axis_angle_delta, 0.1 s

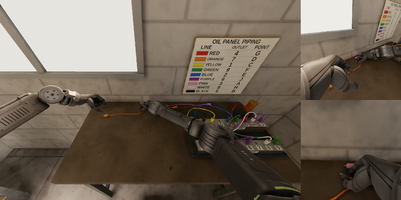R 671 51 11, 19 60 -78, 95 -31 0, 10, tips 13 23 104, 13 56 105, 5 37 63, -8 34 55, -18 33 50. L 508 235 178, -20 -61 -77, -97 23 6, 16, tips 13 -19 104, 13 -60 105, 5 -36 62, -8 -34 56, -18 -33 50. Base. Head 0 42. Camera 136 2 570, 74 0 -67, 0 -100 0

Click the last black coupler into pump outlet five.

right position: 0.0 0.0 -0.4; rotation: -0.57 0.71 -0.42 0.3; gripper: 1.2; thumb: -0.1 -0.1 0.0; index: -0.1 0.1 0.0; middle: 0.0 0.0 0.0; ring: 0.0 0.0 0.0; little: 0.0 0.0 -0.1
left position: 0.1 0.0 -0.1; rotation: -0.01 1.00 0.04 0.1; gripper: 1.6; thumb: 0.0 0.0 0.0; index: 0.0 0.0 0.0; middle: 0.0 0.0 0.0; ring: 0.0 0.0 0.0; little: 0.0 0.0 0.0
base: 0.0 0.0 0.0
